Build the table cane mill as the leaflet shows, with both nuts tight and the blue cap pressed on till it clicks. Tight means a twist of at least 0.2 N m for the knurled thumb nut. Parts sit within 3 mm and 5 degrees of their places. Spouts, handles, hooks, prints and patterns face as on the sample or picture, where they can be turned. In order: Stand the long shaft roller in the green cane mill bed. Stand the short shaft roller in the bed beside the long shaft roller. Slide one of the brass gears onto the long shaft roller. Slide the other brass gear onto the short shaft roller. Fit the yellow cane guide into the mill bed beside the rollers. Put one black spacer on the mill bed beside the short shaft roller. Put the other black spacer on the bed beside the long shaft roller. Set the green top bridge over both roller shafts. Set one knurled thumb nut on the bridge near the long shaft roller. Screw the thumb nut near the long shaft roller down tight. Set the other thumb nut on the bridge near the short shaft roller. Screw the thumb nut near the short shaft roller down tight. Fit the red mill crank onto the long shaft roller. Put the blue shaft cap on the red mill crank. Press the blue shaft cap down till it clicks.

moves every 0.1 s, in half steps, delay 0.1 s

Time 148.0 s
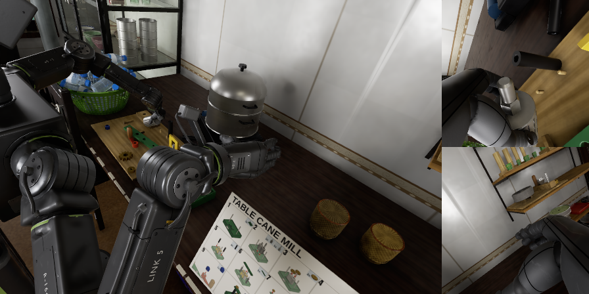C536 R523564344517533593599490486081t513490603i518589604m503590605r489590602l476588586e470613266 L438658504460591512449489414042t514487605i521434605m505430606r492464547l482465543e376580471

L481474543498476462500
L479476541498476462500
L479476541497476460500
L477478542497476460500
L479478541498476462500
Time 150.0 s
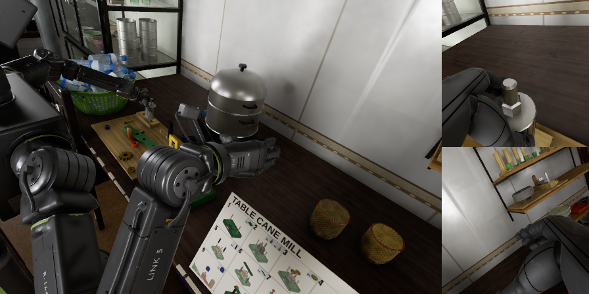C536 R523564344517534593599490486081t513490603i518589604m503590605r489590602l476588586e470613266 L428660534549587505506502400042t511488604i521436605m505430606r492463546l482465543e346594474

hold
Lt504458483m501524491
hold
L498490496
L500490496t505457483i496522493m498522492
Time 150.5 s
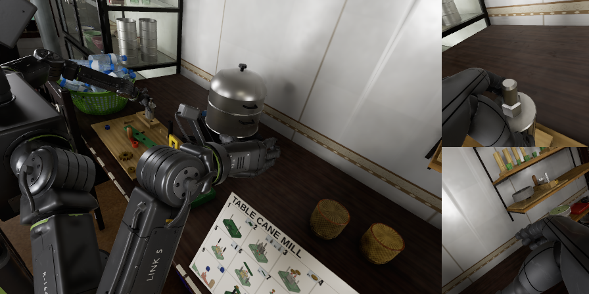C536 R523564344517534593599490486081t513490603i518589604m503590605r489590602l476588586e470613266 L428660534549587505506502400042t511488604i521436605m508431605r492463546l482465543e346594474

hold
hold
L498490496500500500500
hold
hold
L498494498500500494500t506457483
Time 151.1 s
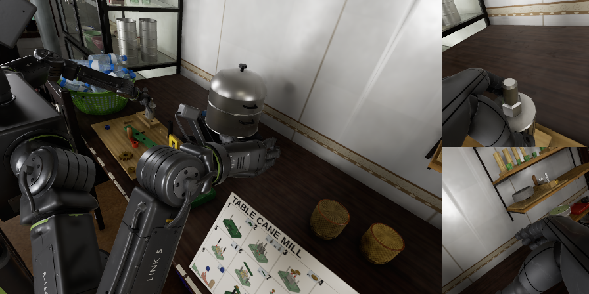C536 R523564344517533593599490486081t513490603i518589604m503590605r489590602l476588586e470613266 L428660534549587504506501400042t511488604i520435605m507431605r492463546l482465543e346594474

L498496498497500486500
L498498498497500482500
L498500498497500484500
L498496498499500488500
hold
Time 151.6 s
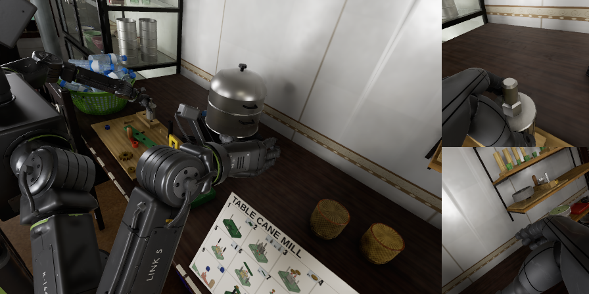C536 R523564344517534593599490486081t513490603i518589604m503590605r489590602l476588586e470613266 L429660534558582503506499400042t511488604i519435605m507431605r492463546l482465543e345596473

L498492496500500498500t507457483
L498492496
hold
hold
L498496496
L498502496502502502500
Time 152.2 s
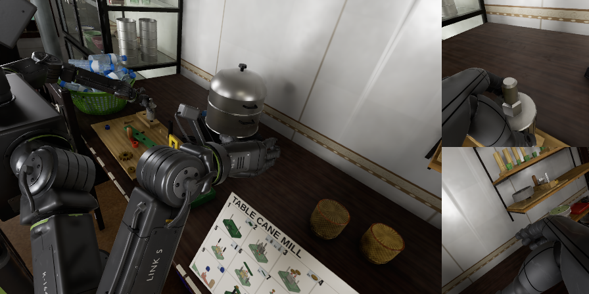C536 R523564344517534593599490486081t513490603i518589604m503590605r489590602l476588586e470613266 L429661534559580502506498400042t512488604i519435605m507431605r492464546l482465543e344597473

L500506496504502502500
L498506498e508502501
L498506498e508502501
L498504496e504502500
L498506496e504504500
